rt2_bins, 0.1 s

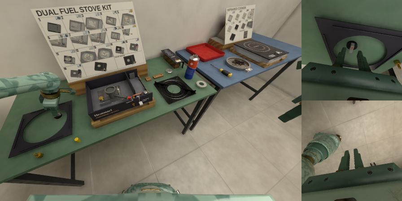R 328 -429 257, 0 -1 -100, 34 -94 1, 14. L 494 534 50, -15 38 -91, -93 -35 1, 34. Base. Head 0 50. Camera 153 0 545, 64 0 -76, 0 -100 0

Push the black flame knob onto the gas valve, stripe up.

0 128 128 128 128 128 128 223 127 130 123 128 128 128 177 128 128 128 128 128
